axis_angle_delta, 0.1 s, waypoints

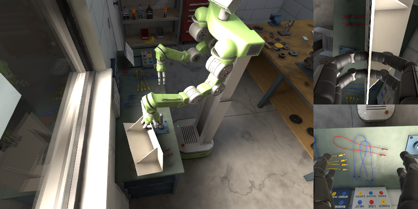R 367 -127 292, 0 0 -100, 0 100 0, 126, tips 18 -74 147, 18 74 147, -18 74 147, -18 -74 147. L 496 351 317, 1 0 -100, 98 21 0, 0, tips 18 12 128, 18 -3 129, -18 -3 129, -18 12 128. Base. Camera 535 922 1250, -8 -62 -78, -99 13 -1

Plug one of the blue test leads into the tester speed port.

right position: 0.0 0.0 0.0; rotation: -0.15 -0.99 -0.05 0.1
left position: -3.6 8.7 -0.3; rotation: 0.02 0.01 1.00 17.9; thumb: 0.0 -0.9 -0.4; index: 0.0 1.9 -1.7; middle: 0.0 1.9 -1.7; ring: 0.0 -1.6 -0.8
base: 0.0 0.0 0.0
